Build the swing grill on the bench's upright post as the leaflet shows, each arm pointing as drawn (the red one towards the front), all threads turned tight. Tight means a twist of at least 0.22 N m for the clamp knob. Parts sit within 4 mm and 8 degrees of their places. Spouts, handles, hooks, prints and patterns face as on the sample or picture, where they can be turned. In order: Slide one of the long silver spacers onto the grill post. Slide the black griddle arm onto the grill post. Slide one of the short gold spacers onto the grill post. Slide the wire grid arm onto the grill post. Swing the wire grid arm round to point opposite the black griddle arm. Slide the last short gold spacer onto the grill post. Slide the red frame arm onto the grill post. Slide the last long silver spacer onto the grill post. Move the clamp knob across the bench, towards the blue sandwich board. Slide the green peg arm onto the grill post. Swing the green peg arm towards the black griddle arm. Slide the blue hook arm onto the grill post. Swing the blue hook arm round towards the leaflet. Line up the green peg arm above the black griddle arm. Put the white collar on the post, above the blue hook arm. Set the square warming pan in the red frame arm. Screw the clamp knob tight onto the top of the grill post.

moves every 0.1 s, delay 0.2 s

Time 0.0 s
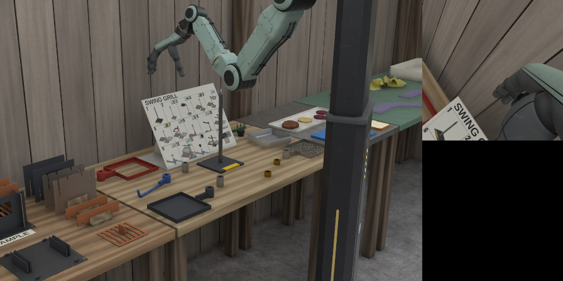C519 R460622825500600500407500536115t519487648i527625649m505626650r484626645e531611760

hold
Rm500498500
Ri497500500m500477498r500488501
Ri495500500m501448482r500451492
Ri493500499m502436455r502430465
Rm502454450r503441438
Rm502480465r504473445
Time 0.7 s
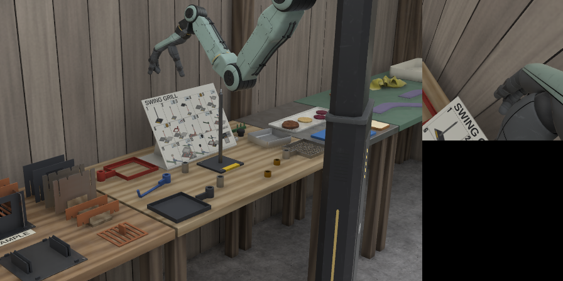C519 R460622825500600500407500536092t519487648i522623649m506572630r483576635e531611760

Rr501494470
Rm500498492r500500491
Rm500500494
B498500500
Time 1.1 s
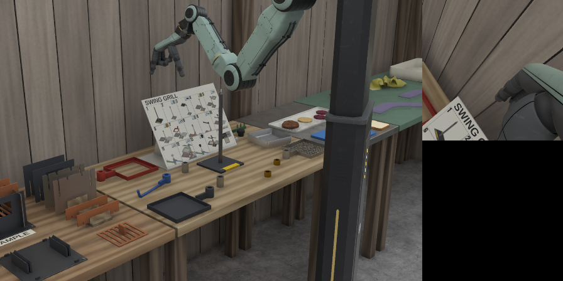C519 R460622825500600500407500536080t520487647i520621650m508552594r487548581e531611760

B492500500
B483500500
B475500500
B468500499
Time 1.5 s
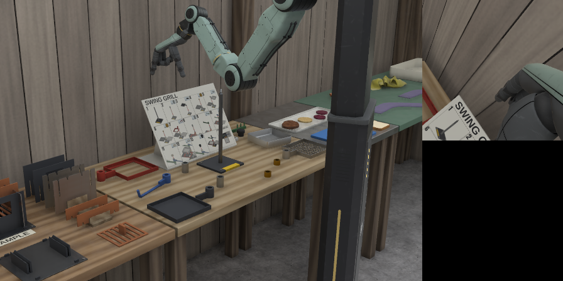C519 R462622825500600500407500536080t520487647i520621650m508553590r487549580e532611759

B461500499
B455500499
B450500499
B445500499
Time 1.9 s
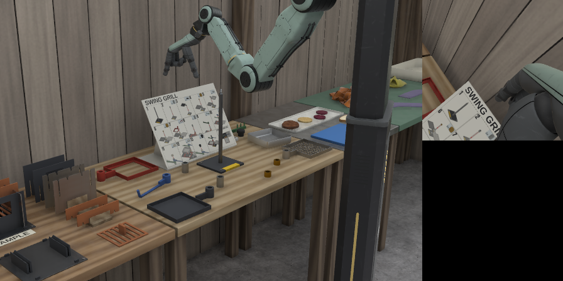C519 R477622819500600500407500536080t520487647i520621650m508553590r487549580e545611754

B442500499
B440500499
B439500499
B439500499
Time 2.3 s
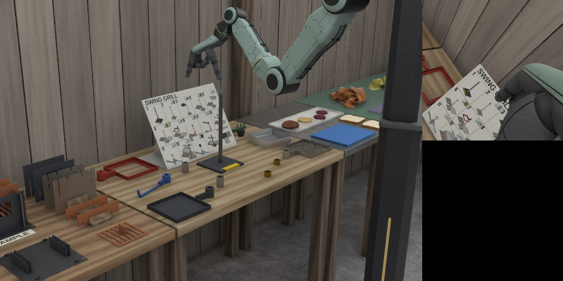C519 R501621810500600500407500536080t520487647i520621650m508553590r487549580e568611746

B441500499
B443500499
B446500499
B450500499
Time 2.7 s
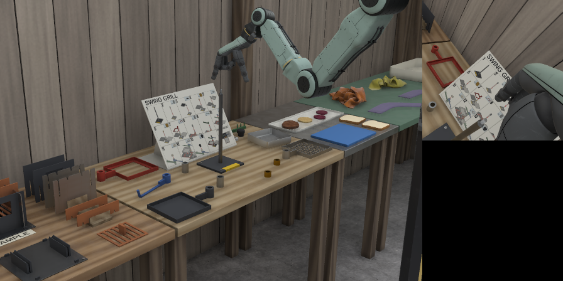C519 R526621801500600500407500536081t520487647i520621650m508553590r487549580e593611736

B456500499
B462500499
B469500499
B477500500
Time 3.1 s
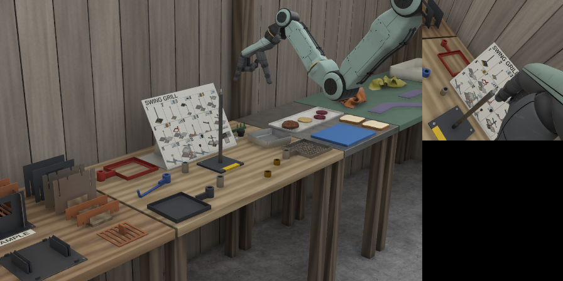C519 R548621793500600500407500537081t520487647i520621650m508553590r487549580e618611727

B485500500
B493500500
B501500498
B511500495
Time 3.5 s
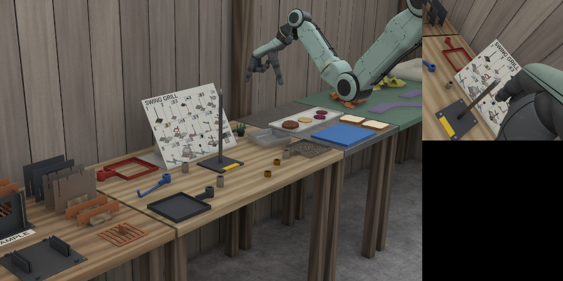C519 R555621790500600500407500537081t520487647i520621650m508553590r487549580e625611724

B520500490
B529500484
B538499479
B545499476
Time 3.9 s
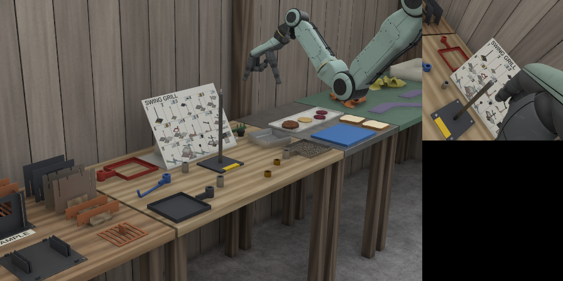C519 R553621795500600500408500539081t520487647i520621650m508553590r487549580e622611727

R499501502 B550499474
B554499471
B558498469
B559498468
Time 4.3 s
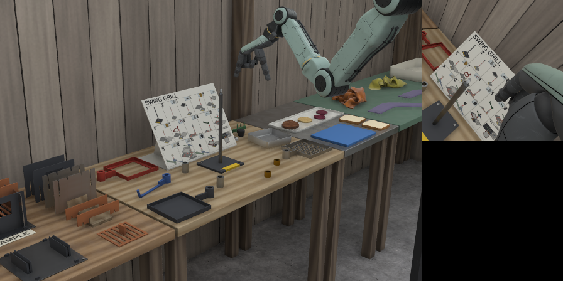C519 R544621813500600500411500546081t520487647i520621650m508553590r487549580e609611738

B559498469
B557499471
B553499473
B548499473
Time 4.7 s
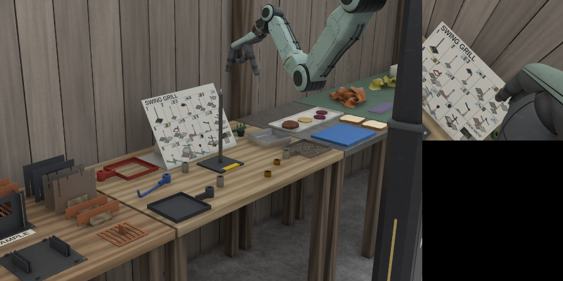C519 R534622840500600500417500555081t520487647i520621650m508553590r487549580e589611760

B542499476
B535499481
B527499486
R500499498 B518500491
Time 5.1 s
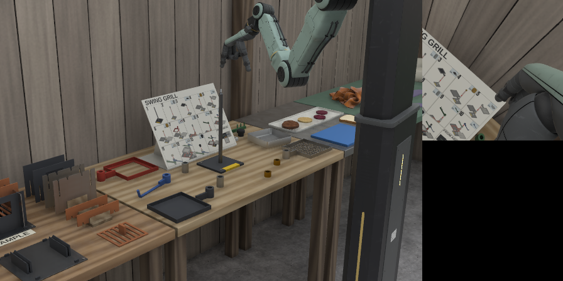C519 R530622856500600500421500561081t520487647i520621650m508553590r487549580e581611772

B509500496
hold
hold
hold
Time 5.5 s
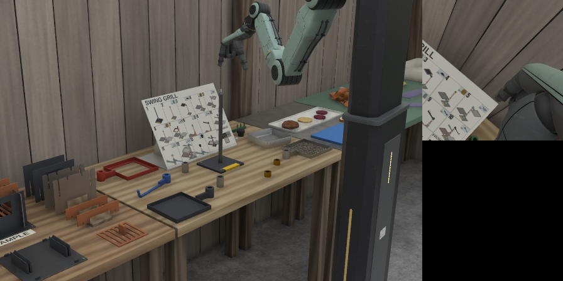C519 R528622862500600500422500563081t520487647i520621650m508553590r487549580e576611778

hold
hold
hold
hold
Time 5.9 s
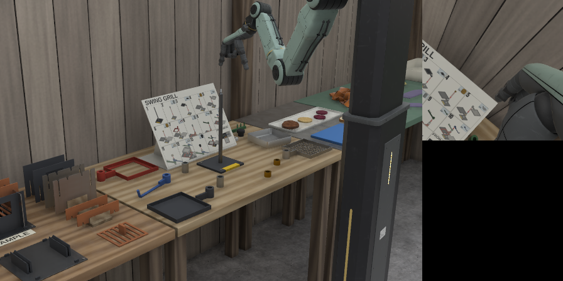C519 R529622862500600500422500563081t520487647i520621650m508553590r487549580e576611778

R496501496t500501500i499500500
R490505491t500504501i500497500
R483510483499501501500t500507501i500494500
R477514476499502501500t500509501i500491500
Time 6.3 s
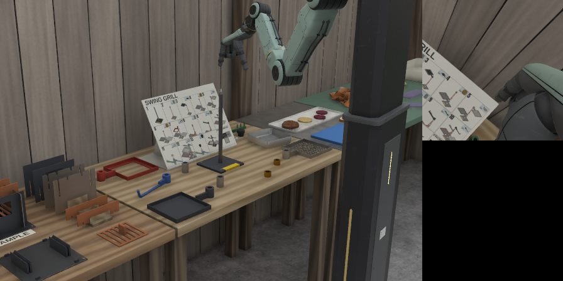C519 R528622861500600500422500563079t520488648i519620650m508553590r487549580e576611777

R472518469499503501500t500510501i500490500
R470520464498504501500t500510500i500490500
R470522461498505502500t500511500i500490500
R470522461498505502500t500510500i500490500
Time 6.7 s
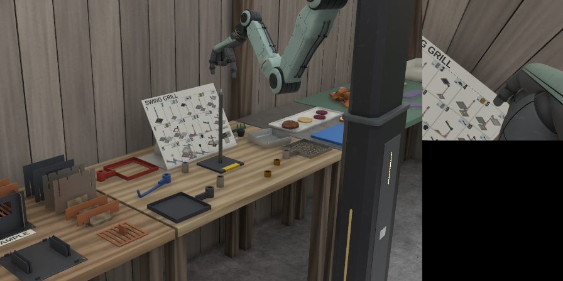C519 R517629849498600498425500566063t520499649i520609650m508553590r487549580e573617769

R470523461498505502500t500510500i500496500
R471524461498506502500t500509500i500496500
R472525461497506503500t500502500i500495500m500500499r500500499
R473526462497505504500t501514499i502481498m500500497r500500497
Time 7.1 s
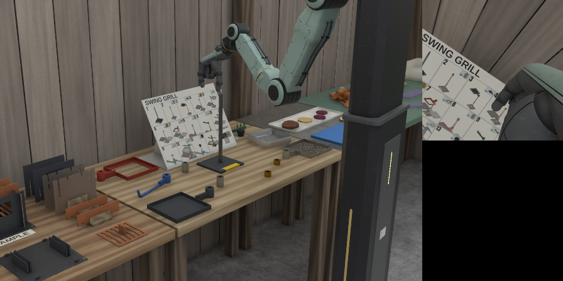C519 R501641830495600495431500573043t520513649i520599650m508553590r487549580e571625751

R475528463497505504500t499500500i500499500m500499500r500499500
R477531463496506504500t500503500i500499500m500500501r500500501
R480533464495506505500t500496500i499509501
R484536465495506506500t500499500
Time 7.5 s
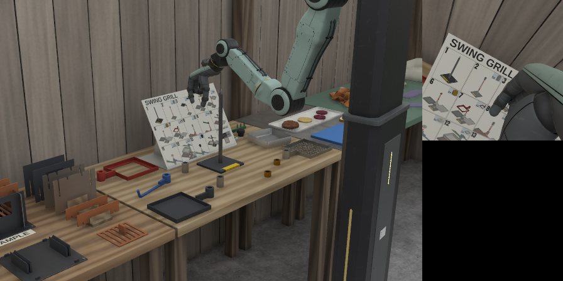C519 R489653813489599491438500578035t520518649i520592650m508552589r487548579e573629739

R489540468495505508500
R493544472495505509500
R499547477494504510500
R505548482493504510500
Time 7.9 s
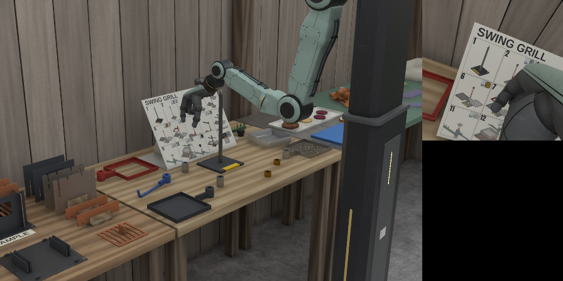C519 R483668800479597486444500583038t520517649i520595650m508553590r487549580e578632731

R509545487494503510500
R511539492495502509500
R509528496496502507500
R506517498498501504500
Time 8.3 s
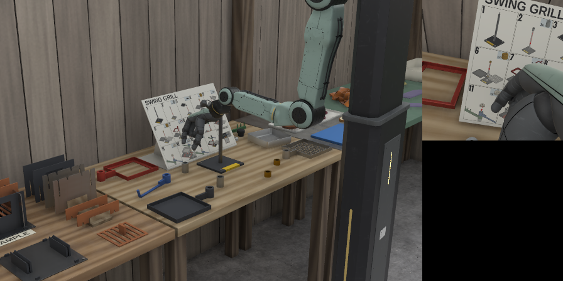C519 R485690791463590477448500586038t520517649i520596650m508553590r487549580e588634722

R503508499
hold
R500500501
hold
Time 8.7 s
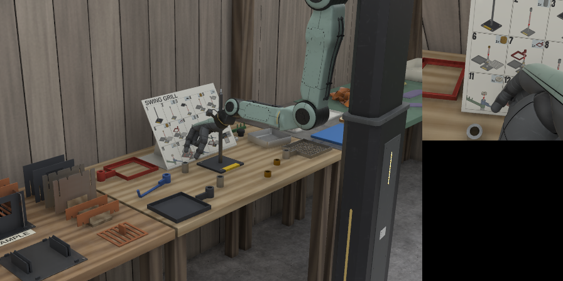C519 R487695791460588476449500586038t520517649i520596650m508553590r487549580e589634721

R500500500t500503500i500498500
R499502500t500506500i500495500
R498504499i500495500
R496507499500501501500t500505500i500494500
R495510499t500504500i500494500
R494513498t500504500i500494500
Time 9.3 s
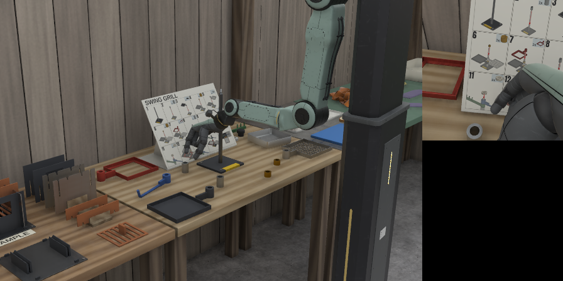C519 R486696791460588476449500586032t520521649i520592650m508553590r487549580e589634721

R493514498t500504500i500494500
R494514497t500504500i500493500
R495512497t500505500i501493500
R495509497t500505500i501493500
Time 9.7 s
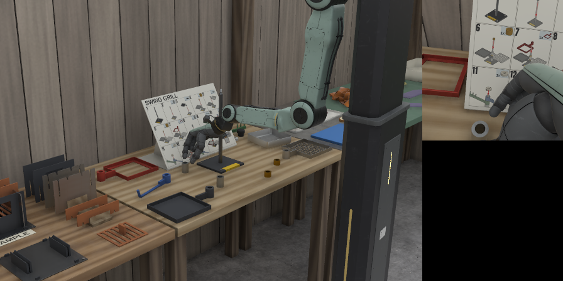C519 R483702790459588476450500586022t520527649i520584650m508553590r487549580e587634723

R496507498t500505500i501493500
R498506499t500505500i500496500
R499504499t500506499i500500499
Rt500504499i500495499
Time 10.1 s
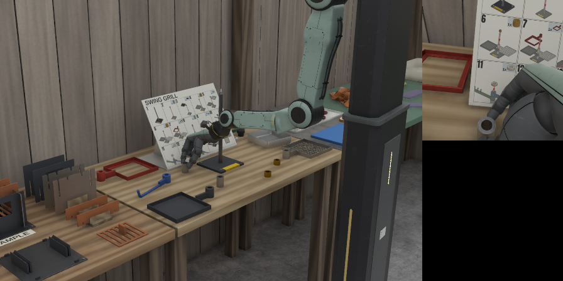C519 R481706789459588477450500586013t520532649i521576651m508553590r487549580e585634724

Rt500507498i501490497m500500497r500500497
Rt501511497i502484496m500499496r500500496
Rt501512497
Rt501513497m500500496r500500497
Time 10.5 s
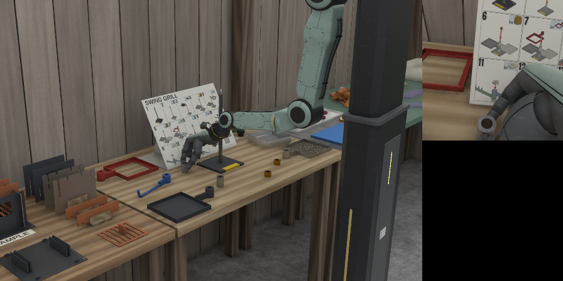C519 R481707789459588477450500586011t520534649i521575650m508553588r487549578e585634724

Rm500500496r500500497
Rm500500496r500500497
Rm500500496r500500497
Rm500500496r500501497
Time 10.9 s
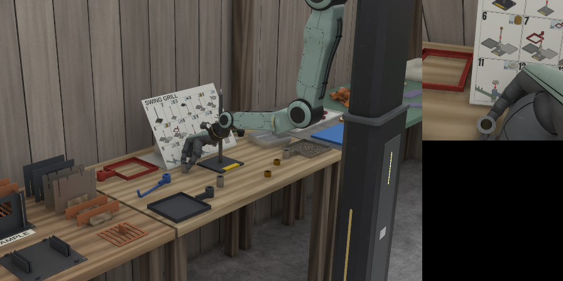C519 R481707789459588477450500586010t520534649i521574650m508553584r487549574e585634724

R500498500
R500494499m500500497r500501497
R500486499
R501477498m500501497r500501498
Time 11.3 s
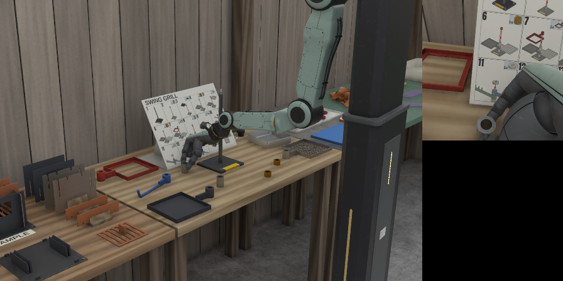C519 R481706789459588477450500586010t519534649i521573650m508553579r487550571e585634724

R501465498
R501456497m500501499r500502499
R503451498
R505449499
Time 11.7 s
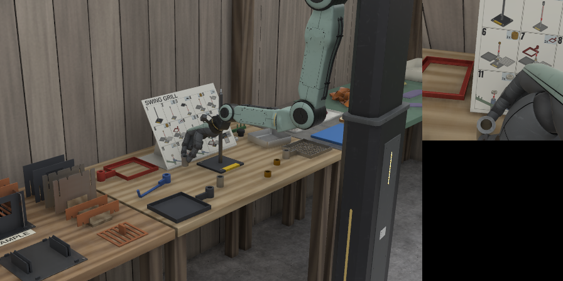C519 R481694788459588477450499587011t519534649i521573650m508553576r487551568e588634721

R507447502
R509448503
R511448505
R513449507
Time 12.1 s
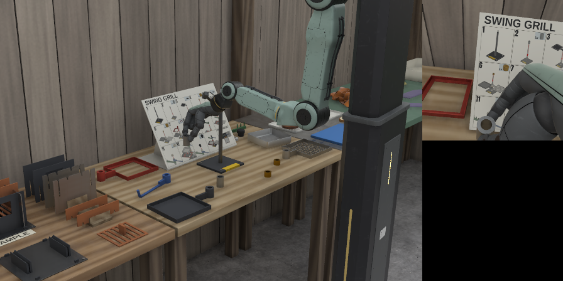C519 R483674788459588477450499587011t519534649i521574650m508554576r487552568e590634720

R516450509
R518451512
R520452514
R523454516
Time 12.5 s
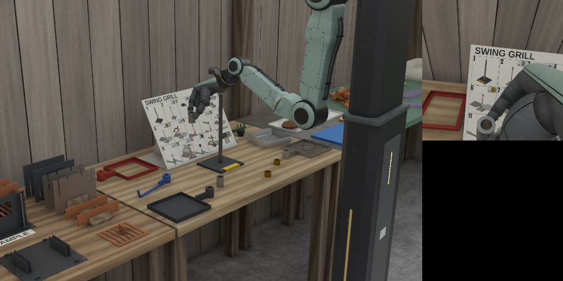C519 R489652790459588477450499587011t519534649i521573650m508554576r487552568e588634722

R527458518499499499500
R530462521
R533469523
R536476525
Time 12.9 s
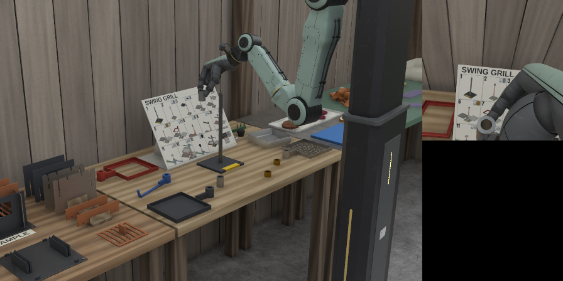C519 R500632797459588477450500587011t519534649i521573650m508554576r487552568e584633730

R535485523
R531493520
R522499515
R513501509
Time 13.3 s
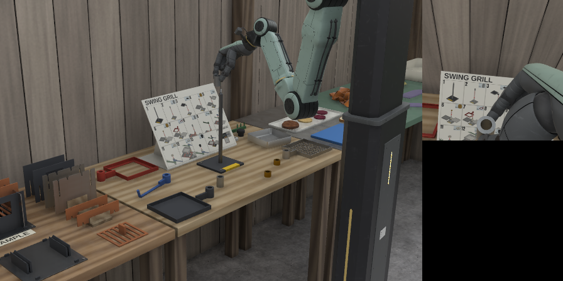C519 R515621806459588476450500586011t519534649i521573650m508554576r487552568e584631739

R506501504
hold
hold
R498500499
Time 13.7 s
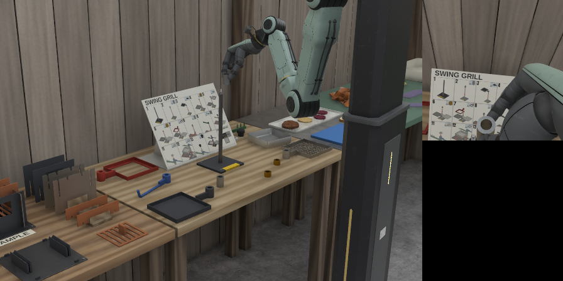C519 R522621811459588476449500586011t519534649i521573650m508554576r487552568e586631741

R495502498
R492504497499500501500
R490506496
R491509497499500501500
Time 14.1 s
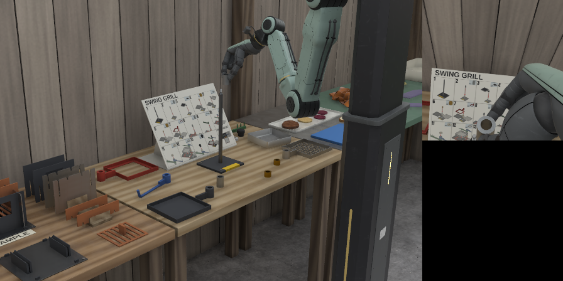C519 R521622810460588476449500586011t519534649i521573650m508554576r487552568e585631741

R493512498
R496514498499500500500
R498517499
R500522500
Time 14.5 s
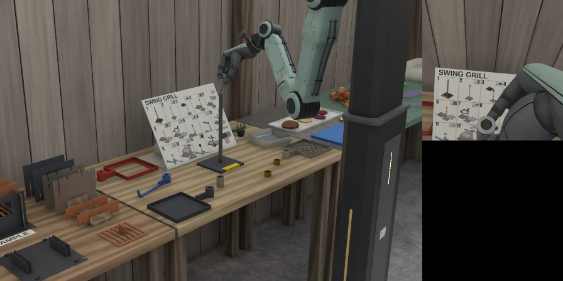C519 R517626809458587475449501586011t519534649i521574650m508554576r487552568e586632738

R501527500t503513496i502488496
R501533500
R500539500
R500544499
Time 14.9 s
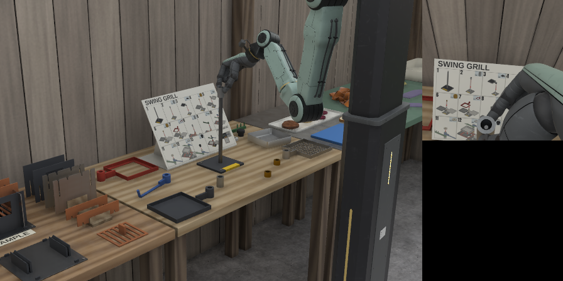C519 R517636809459587474449502586011t519534649i521574650m508554576r487552568e588633733

R500547499
R500549500
R500549500
R500548499
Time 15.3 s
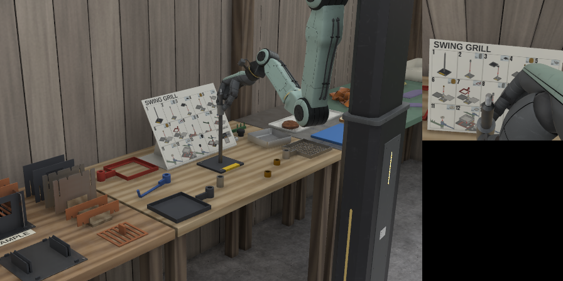C519 R517655809459587474449502586010t520534648i521574650m508554576r487552568e591634725

R500548499
R500548499
R500548499
R500546500
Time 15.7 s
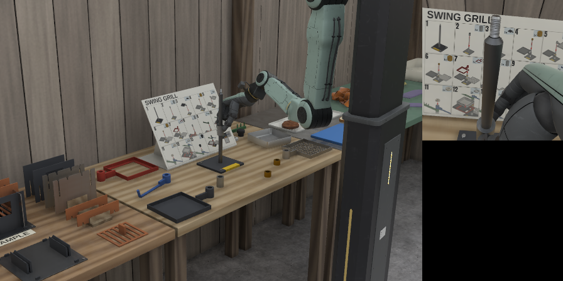C519 R517679809459587474449502586010t520534648i521574650m508554576r487552568e593635721

R499542500
R500534499
R500525499
R500514500
